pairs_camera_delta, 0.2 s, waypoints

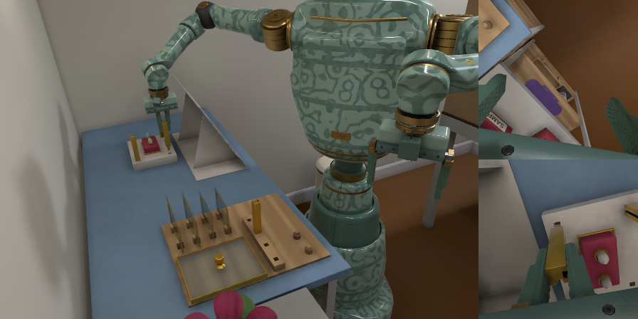R -271 -115 1349, 6 86 51, -94 22 -27, 17. L 316 47 709, 6 87 50, 88 19 -44, 110. Base. Camera 685, -6 -87 -49

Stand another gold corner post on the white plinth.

R: position x=+1 y=+5 z=+3 grip=-17 | L: position x=+0 y=+0 z=+0 rotation rx=-0.1 ry=-0.1 rz=+0.1 | base forward=+0 left=+0 turn_left=+0.0
